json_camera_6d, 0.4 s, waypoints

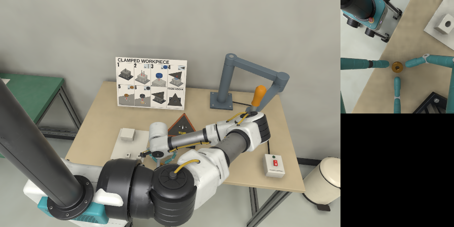R -46 273 1127, 1 66 75, 13 -75 65, 39, tips 0 -26 168, 23 13 167, -22 13 168. Base. Camera 1016, -1 -66 -75
{"arm": {"position": [-0.046, 0.273, 1.127], "rotation": [-0.991, -0.091, 0.095, 0.131, -0.746, 0.653], "gripper": 0.039, "thumb": [0.000, -0.026, 0.168], "index": [0.023, 0.013, 0.167], "middle": [-0.022, 0.013, 0.168]}, "base": [0.000, 0.000, 0.000]}

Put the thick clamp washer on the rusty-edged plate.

{"arm": {"position": [-0.045, 0.279, 1.135], "rotation": [-0.991, -0.093, 0.093, 0.131, -0.748, 0.651], "gripper": 0.039, "thumb": [0.000, -0.025, 0.168], "index": [0.022, 0.013, 0.167], "middle": [-0.021, 0.013, 0.168]}, "base": [0.000, 0.000, 0.000]}
